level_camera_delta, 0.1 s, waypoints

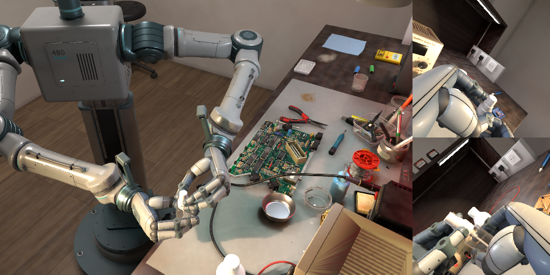R -27 591 440, 100 5 3, 3 1 -100, 6, tips 15 34 120, 23 58 122, 7 52 121, -8 29 64, -17 31 57. L -39 544 449, -73 27 -62, -62 11 78, 15, tips 16 -31 121, 25 -61 123, 8 -62 123, -8 -30 73, -17 -31 64. Camera 694, 0 65 76, 100 0 0

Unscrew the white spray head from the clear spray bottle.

R500500499500508500494t503521491i498489497m499491496r500500499l501500501 L499501500500485500485t503468484i497516495m498518492r500501496l501501496
